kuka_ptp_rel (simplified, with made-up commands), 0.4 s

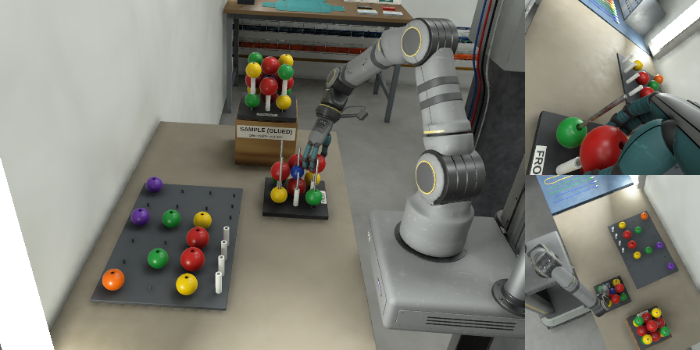R joints 72 29 10 103 29 71 -133, 290 -273 122, 0 1 -100, 56 83 0, 45, tips 12 9 105, 18 66 105, 3 67 105. Torso joints 572. Base. Camera 396 811 747, 3 -85 -53, -100 -6 4

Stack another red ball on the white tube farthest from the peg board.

PTP_REL {A1 -0.08, A2 1.97, A3 -0.03, A4 0.32, A5 0.14, A6 -2.03, A7 -1.11}
GRIP(30.0)
SET_thumb({thumb_x 1.2, thumb_y -0.1, thumb_z 0.0})
